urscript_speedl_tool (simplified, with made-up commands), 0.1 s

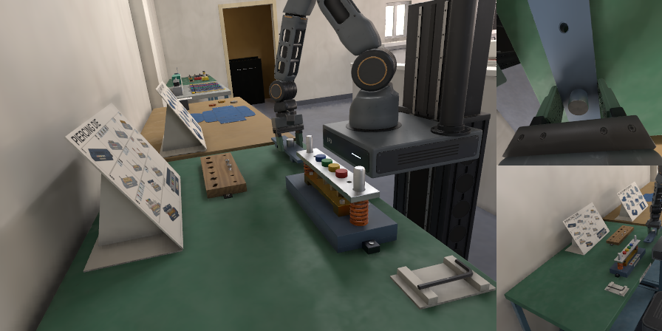R 109 331 1052, 4 98 -17, -98 1 -21, 56. Base. Camera 371, -4 34 94, 99 11 0

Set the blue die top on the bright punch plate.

speedl(in_tool([0.075, 0.001, -0.225, 0.00, 0.00, 0.00]), a=5)
rq_move(131)
set_base([0.000, 0.000, 0.00])
